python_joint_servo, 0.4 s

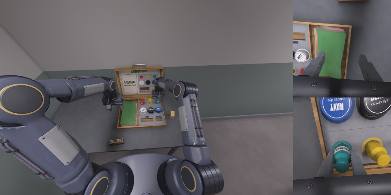R joints -6 70 -3 52 -20 61 16, 642 -134 63, 0 0 -100, 0 100 0, 31. L joints -20 23 -12 105 -18 56 20, 436 180 233, 1 1 -100, 0 100 1, 69. Torso joints 569. Base. Head -3 49. Camera 52 -4 780, 66 -3 -75, -5 -100 0
right.servo_j([-0.108, 1.227, -0.045, 0.912, -0.353, 1.059, 0.273])
right.gripper.move(0.031)
left.servo_j([-0.354, 0.406, -0.217, 1.830, -0.322, 0.986, 0.341])
left.gripper.move(0.069)
torso.move(0.569)
base.move(0.000, 0.000, 0.000)
head.move(-0.049, 0.851)

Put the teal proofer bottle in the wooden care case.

right.servo_j([-0.104, 1.243, -0.047, 0.908, -0.354, 1.045, 0.273])
right.gripper.move(0.027)
head.move(-0.047, 0.851)
